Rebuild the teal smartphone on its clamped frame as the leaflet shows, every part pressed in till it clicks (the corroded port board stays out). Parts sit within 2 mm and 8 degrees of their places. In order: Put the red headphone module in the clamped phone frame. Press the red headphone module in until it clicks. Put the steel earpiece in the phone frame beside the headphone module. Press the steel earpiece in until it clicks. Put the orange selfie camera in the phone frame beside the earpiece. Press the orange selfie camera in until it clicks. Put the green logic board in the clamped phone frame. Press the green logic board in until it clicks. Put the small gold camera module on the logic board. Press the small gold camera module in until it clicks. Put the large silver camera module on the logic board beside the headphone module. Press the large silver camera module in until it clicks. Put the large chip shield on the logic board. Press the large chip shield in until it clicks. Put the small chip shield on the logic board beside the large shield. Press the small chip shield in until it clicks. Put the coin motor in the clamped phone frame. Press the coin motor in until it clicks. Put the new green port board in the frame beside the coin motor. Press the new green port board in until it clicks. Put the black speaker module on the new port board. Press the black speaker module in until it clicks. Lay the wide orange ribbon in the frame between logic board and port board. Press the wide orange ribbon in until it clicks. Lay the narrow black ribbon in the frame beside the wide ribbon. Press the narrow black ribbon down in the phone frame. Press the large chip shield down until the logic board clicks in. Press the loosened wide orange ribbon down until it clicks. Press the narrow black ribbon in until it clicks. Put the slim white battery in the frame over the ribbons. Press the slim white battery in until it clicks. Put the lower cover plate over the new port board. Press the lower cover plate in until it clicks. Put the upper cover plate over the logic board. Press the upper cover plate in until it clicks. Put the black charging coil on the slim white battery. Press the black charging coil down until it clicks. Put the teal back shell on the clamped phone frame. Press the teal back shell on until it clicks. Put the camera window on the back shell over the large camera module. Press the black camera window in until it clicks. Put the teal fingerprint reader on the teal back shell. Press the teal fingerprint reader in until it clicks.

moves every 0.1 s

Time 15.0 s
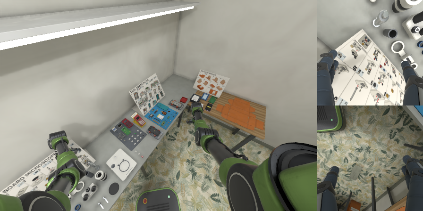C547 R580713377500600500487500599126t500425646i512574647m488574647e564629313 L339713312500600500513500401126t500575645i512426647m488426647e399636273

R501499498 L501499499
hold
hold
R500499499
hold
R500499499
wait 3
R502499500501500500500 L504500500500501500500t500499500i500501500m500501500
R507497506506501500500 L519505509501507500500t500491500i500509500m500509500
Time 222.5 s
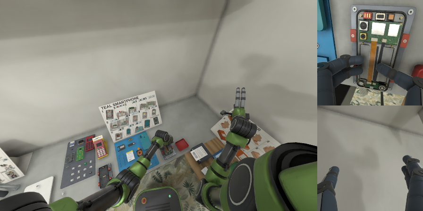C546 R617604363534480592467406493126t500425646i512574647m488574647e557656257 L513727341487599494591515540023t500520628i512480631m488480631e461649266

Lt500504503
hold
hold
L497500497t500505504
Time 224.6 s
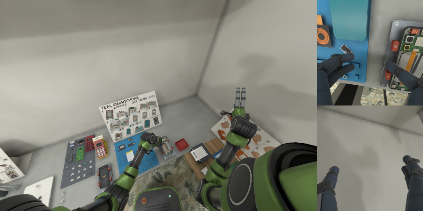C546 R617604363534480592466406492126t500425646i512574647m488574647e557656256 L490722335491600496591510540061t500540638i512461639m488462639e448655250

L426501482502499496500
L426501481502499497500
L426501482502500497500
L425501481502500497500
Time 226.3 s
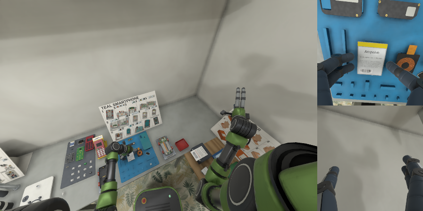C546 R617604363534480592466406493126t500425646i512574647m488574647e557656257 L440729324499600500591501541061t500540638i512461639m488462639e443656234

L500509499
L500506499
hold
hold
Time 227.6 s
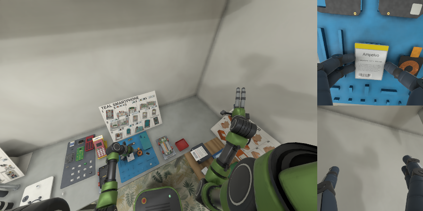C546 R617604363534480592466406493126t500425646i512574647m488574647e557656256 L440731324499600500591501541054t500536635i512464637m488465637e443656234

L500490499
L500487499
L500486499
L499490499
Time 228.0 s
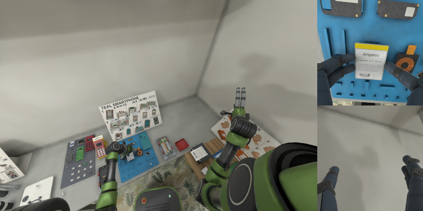C546 R617604363534480592466406493126t500425646i512574647m488574647e557656257 L440728324499600500591501541054t500536635i512464637m488465637e443656234

hold
hold
L500499499
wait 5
L501500499
hold
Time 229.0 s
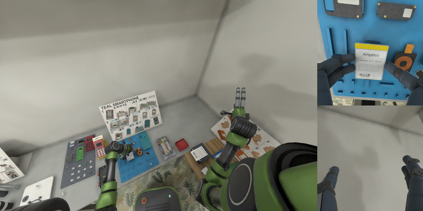C546 R617604363534480592466406493126t500425646i512574647m488574647e557656257 L440726324499600500591501541054t500536635i512464637m488465637e443656234

hold
hold
L512487502
L526477506
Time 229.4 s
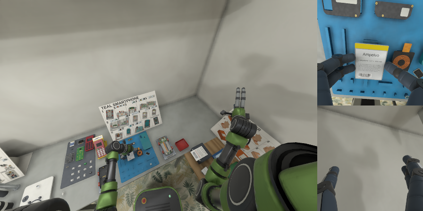C546 R617604363534480592466406493126t500425646i512574647m488574647e557656257 L442725324499600499591501541054t500536635i512464637m488465637e443656233

L546478511
L561488514
L571496516
L574499517
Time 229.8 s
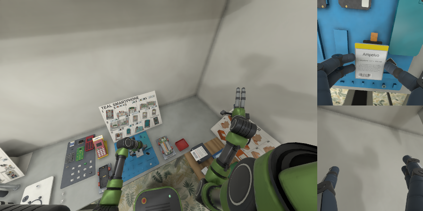C546 R617604363535480592466406493126t500425646i512574647m488574647e557656257 L462721329498600499591502541054t500536635i512464637m488465637e442656236

L575499517
L575499517
L575499517501500498500
L575499517
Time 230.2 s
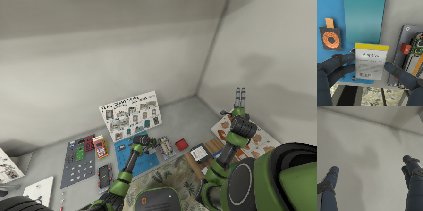C546 R617604363535480592467406493126t500425646i512574647m488574647e557656256 L488721335499600499591501541054t500536635i512464637m488465637e445656245

L575499517
L573500517
L561504514
L546507510
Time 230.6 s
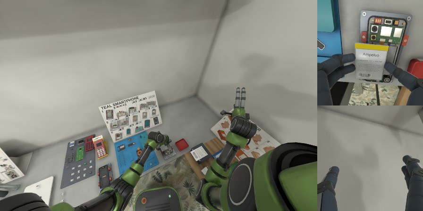C547 R617605363535481592467406493126t500425646i512574647m488574647e557656256 L511722340499600500591501541054t500536635i512464637m488465637e454653257

L527506505
L512503502
hold
hold
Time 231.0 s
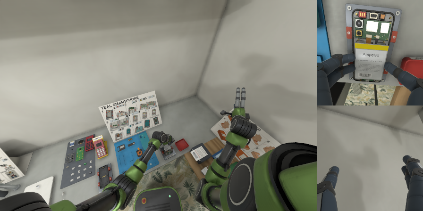C547 R617604363534480592467406493126t500425646i512574647m488574647e557656256 L516723341500600500591500541054t500536635i512464637m488465637e457651261

hold
hold
L499503499
L498506499500500499500
L498507499
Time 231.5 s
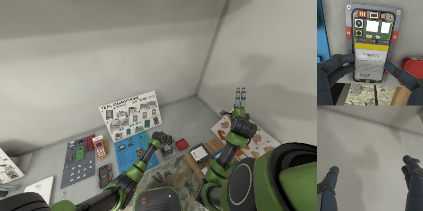C547 R617605363534480592467406493126t500425646i512574647m488574647e557656256 L516724341500600500591500541054t500536635i512464637m488465637e457651261

L499505499
L499504499
hold
hold
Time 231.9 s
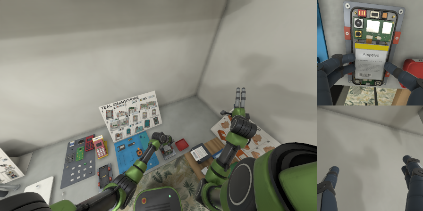C546 R617604363534480592467406493126t500425646i512574647m488574647e557656256 L516726341501600500591500541054t500536635i512465637m488465637e457651261

Lt500497500i500502500m500503499
Lt500499500i500501500m500501500
L499497499t500501501i500499501m500499501
L499491499t500502503i500498504m500497504
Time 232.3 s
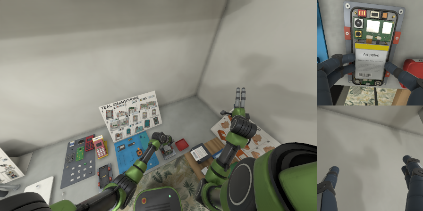C546 R617604363534480592467406493126t500425646i512574647m488574647e557656256 L516726341500600500591500541055t500537636i512464637m488464637e457651261

L499485499t500503505i500496505m500496505
L499486499t500503505
Lt500503503i500498502m500498502
Li500499501m500499501
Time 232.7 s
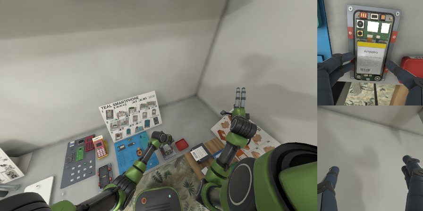C546 R617604363534480592467406493126t500425646i512574647m488574647e557656256 L516722341501600500591499541063t500541641i512460642m488460642e457652260

hold
Lt500501500
L500499499
L495498497500500501500
L486498493499500504500
L478498489498500506500
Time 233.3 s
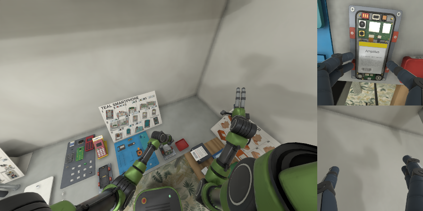C547 R617604363534480592467406493126t500425646i512574647m488574647e557656256 L514721341499600500591501541065t500542641i512459642m488459642e456652259

L473499487497500507500
L477501489497500506500
L485505493
L494507497
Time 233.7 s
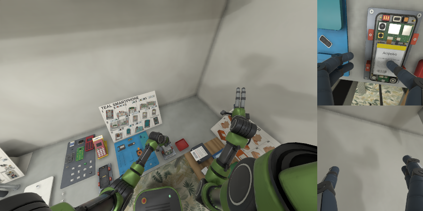C546 R617604363534480592466406493126t500425646i512574647m488574647e557656256 L507722337492600497591508541065t500542641i512459642m488459642e454653257

L498509499
L498511499
L498512498
L497512498
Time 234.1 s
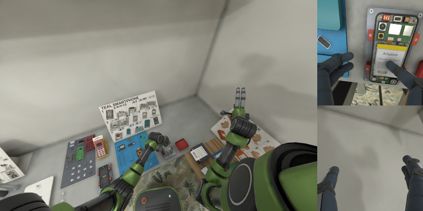C546 R617604364534480592467406492126t500425646i512574647m488574647e557656257 L507723338494600497591507541064t500540640i512459642m488459642e454653257

Lt500503502
hold
Lt500504503
hold
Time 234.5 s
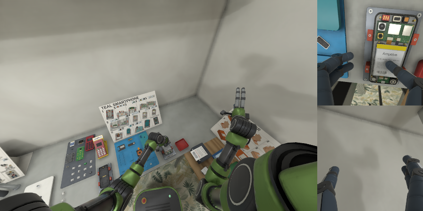C546 R617604364534480592467406492126t500425646i512574647m488574647e557656257 L507723339495600498591505541063t500540641i512459642m488459642e454653257

Lt500505503
L497509497
L497500497t500506502
L497490497498501504500t500500496i500504494m500504494
L497488498499508503500t500490488i500512488m500512488
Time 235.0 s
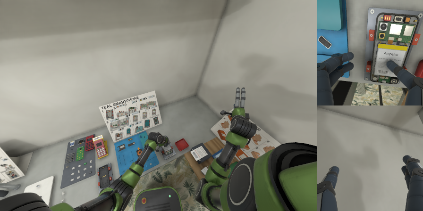C546 R617604364534480592467406493126t500425646i512574647m488574647e557656257 L506722337494600497591507541065t500543641i512461641m488461641e454653256

L498488500500516501500t500488488i500511489m500511489
L497494499500528500500t500489492i500510494m500510494
L496497498500538499500t500490497i500509498m500509498
L495499499500545499500t500494499i500506499m500505499
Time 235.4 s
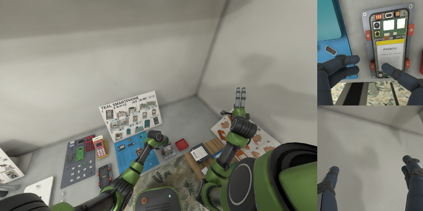C546 R617604363534480592467406493126t500425646i512574647m488574647e557656257 L505719337492600499599508514036t500528630i512474631m488474631e454652258

L495499500500547498500t500495500i500505500m500505500
L495500500499548498500t500499500i500501500m500501500
L495500501499548498500t500494498i500504499m500504499
L495500500499548499500t500497500i500502500m500503500
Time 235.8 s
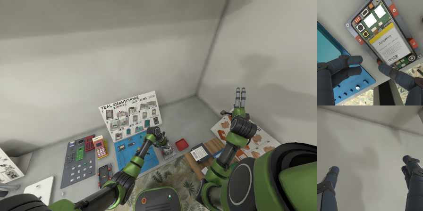C547 R617604363534481592467406493126t500425646i512574647m488574647e557656256 L504719337494600503591506459027t500523629i512479630m488478630e456650265

L494500500499548499500t500495498i500504499m500504499
L494500500499547499500t500501500i500500501m500500501
L494500500499547499500t500500501m500500501
L495499499500547499500
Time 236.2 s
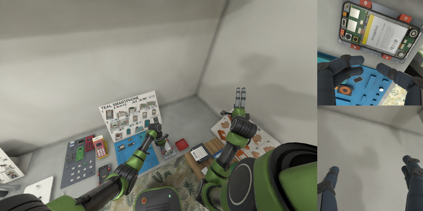C547 R617604363534480592467406493126t500425646i512574647m488574647e557656256 L502720338498600505555505417023t500521629i512481631m488481631e459647272

L495497499503546499500t500500501
L494495498511544498500
L494493497518543497500
L493493496520546498500
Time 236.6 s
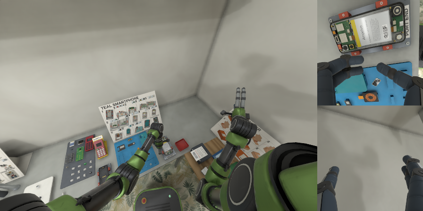C547 R617605363534481592467406493126t500425646i512574647m488574647e556656256 L500719338505599514505514401023t500521630i512480631m488480631e459647270

L494493498518549501500
L494496499512552505500
L495499500506554509500
L495503501499553513500
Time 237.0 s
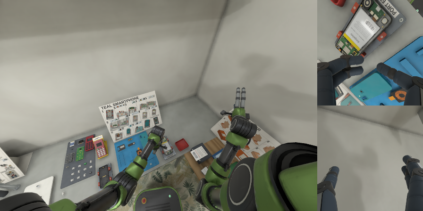C546 R617604363534480592466406493126t500425646i512574647m488574647e557656257 L499717339514596525449529419023t500521630i512480631m488481631e458650264

L496505501493551516500
L496507501486547518500
L496507501483543519500
L495505501487543515500
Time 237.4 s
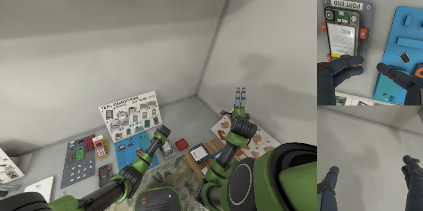C546 R617604363534480592467406493126t500425646i512574647m488574647e557656256 L497720339505600506409507459023t500521630i512480631m488481631e465646271

L490502501493544509500
L470500503498545504500
L448499506500545502500
L430499509501545502500
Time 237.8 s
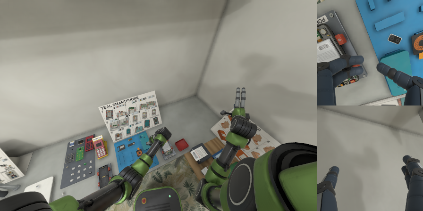C547 R617605363534480592467406493126t500425646i512574647m488574647e556656256 L489720340498600500401498510023t500521630i512480631m488480631e462648266

L424499510501544502500
L423499511502544502500
L423498511502544501500
L423498511502545501500
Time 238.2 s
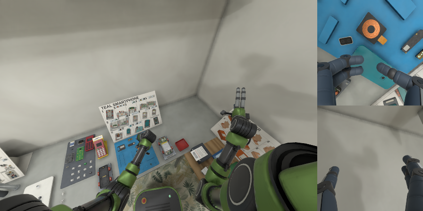C547 R617604363534480592466406493126t500425646i512574647m488574647e557656256 L464720344497600501419497559023t500521630i512480631m488480631e449654253

L425500510503543501500
L436512509503536501500
L451523507503527501500
L471522504503516500500
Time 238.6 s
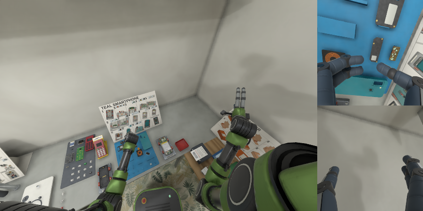C546 R617604363534480592466406492126t500425646i512574647m488574647e557656257 L441723348497600504453495588023t500521630i512480631m488481631e444656246

L487513501
hold
L499501499
L500500499500500500500
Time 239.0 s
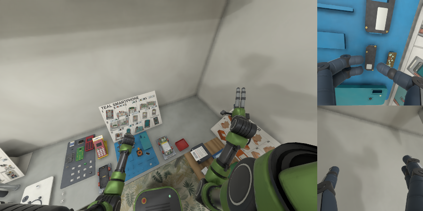C546 R617604363534480592466406493126t500425646i512574647m488574647e557656256 L438727349497600506459494591023t500521630i512480631m488481631e443656244

hold
hold
L501507500
L501514500
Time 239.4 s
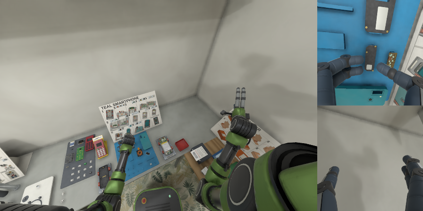C546 R617604363534480592466406493126t500425646i512574647m488574647e557656256 L438728349497600505458494591023t500521630i512480631m488480631e443656245

L501516499
L500513499
L500509499
L500505500
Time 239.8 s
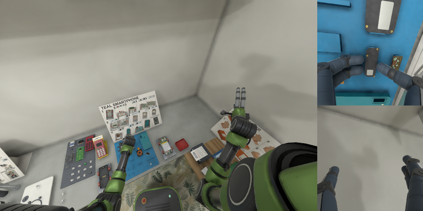C546 R617604363534480592466406493126t500425646i512574647m488574647e557656256 L438733349497600505459494591023t500521630i512480631m488481631e443655246

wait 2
L500500499
Lt500495500i500506500m500506500
hold
Lt500495500m500506500
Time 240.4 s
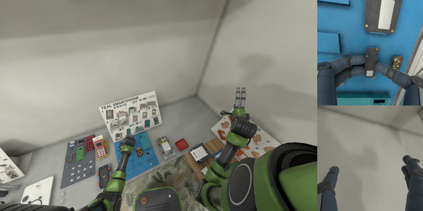C546 R617604363534480592466406493126t500425646i512574647m488574647e557656256 L438733349497600505459494591016t500517630i512484631m488484631e443655246

Lt500499499i500501499m500501499
Lt500498498i500502498m500502498
Lt500498498
L499499500t500498499i500502499m500503499
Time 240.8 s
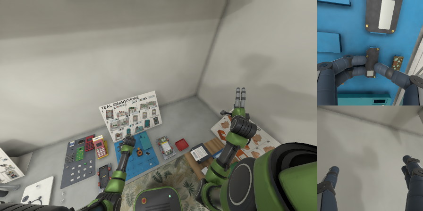C546 R617604363534480592467406493126t500425646i512574647m488574647e557656257 L438733349497600505459494591013t500516628i512485630m488485630e443655246

L499497500
L499494499
L500491499
L500488499t500498500i500501500
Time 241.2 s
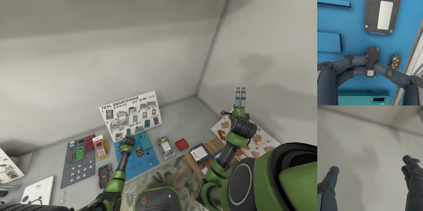C547 R617604363534480592466406493126t500425646i512574647m488574647e557656256 L438732349497600505458494591012t500515628i512486630m488487630e443655246

L500486499
L500488499
Lt500498499i500502499
hold
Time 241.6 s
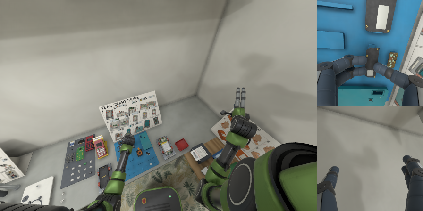C546 R617604363534480592466406493126t500425646i512574647m488574647e557656256 L438728349497600506458494591012t500515629i512486630m488487630e443656245

hold
hold
L511489496
L524480493
L543480489
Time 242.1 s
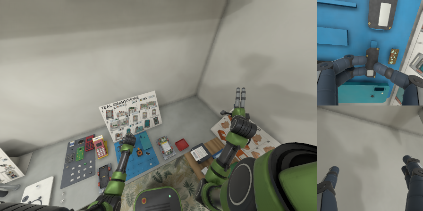C547 R617604363534480592466406493126t500425646i512574647m488574647e557656256 L442725348497600506459494591012t500515629i512486630m488487630e443656244

L557488486
L566496484
L569499484500501500500
L569500483
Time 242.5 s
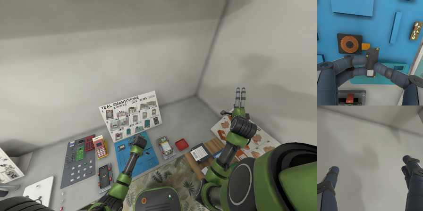C546 R617604363535480592467406493126t500425646i512574647m488574647e557656257 L462722343497600506459493591012t500515629i512486630m488487630e445656242

L570500483
L570499483
L570499483
L569499483
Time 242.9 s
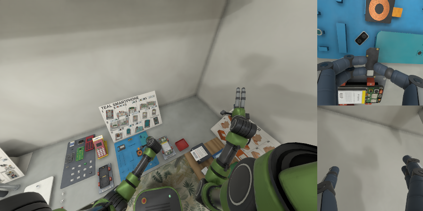C546 R617604363535480592467406493126t500425646i512574647m488574647e557656256 L486722338496600506459493591012t500515629i512486630m488487630e449655246

L569500483500501500500
L569499483
L567499483
L556500485
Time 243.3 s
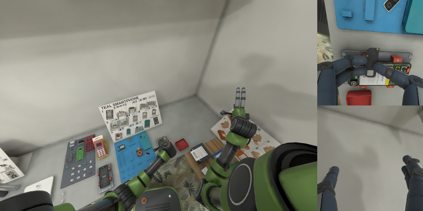C546 R617604363535481592467406493126t500425646i512574647m488574647e557656256 L510722332496600507460492591012t500515629i512486630m488487630e459653252

L543501489
L525501493
hold
hold
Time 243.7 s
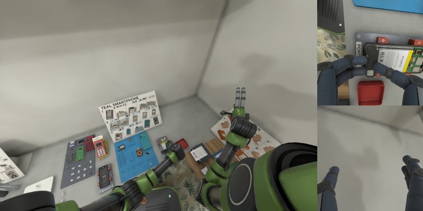C546 R617605363535481592467406493126t500425646i512574647m488574647e556656256 L521723329496600506460493591012t500515629i512486630m488487630e465651255

hold
hold
hold
L499504500
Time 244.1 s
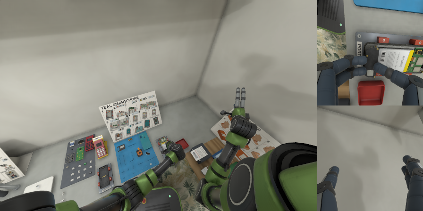C546 R617604363534480592467406493126t500425646i512574647m488574647e557656256 L521723329496600506460493591012t500515629i512486630m488487630e466651255

L499509500
L499510500
L500507500501500499500
L500504500
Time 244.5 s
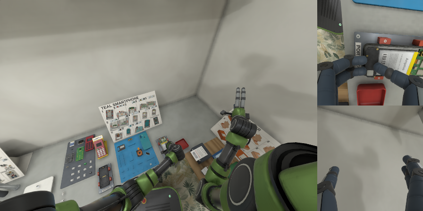C546 R617604363534480592467406493126t500425646i512574647m488574647e556656256 L521726329497600506460493591012t500515629i512486630m488487630e466651255

L500502499
L499501499
hold
Lt500500499i500500499m500499500
Lt500503500i500497500m500496500
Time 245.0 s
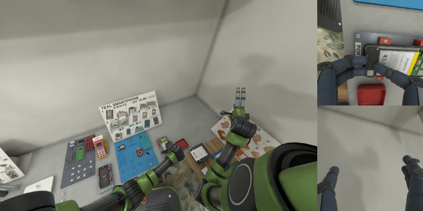C546 R617604363534480592467406493126t500425646i512574647m488574647e557656257 L521726329497600507460493591012t500515629i512486630m488487630e466651255

Lt500506501i500494501m500494501
Lt500506501i500494501m500494501
Lt500506502
Lt500506502
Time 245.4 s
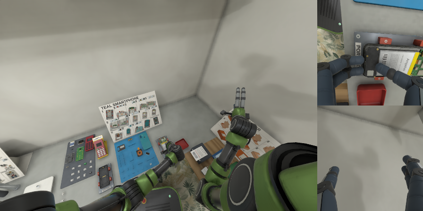C546 R617604363534480592467406493126t500425646i512574647m488574647e556656257 L521726329497600507460492591021t500519628i512480630m488481631e466651255

Lt500505502
Lt500506502i500498500m500498500
L499495499t500506502
L499491499i500499500
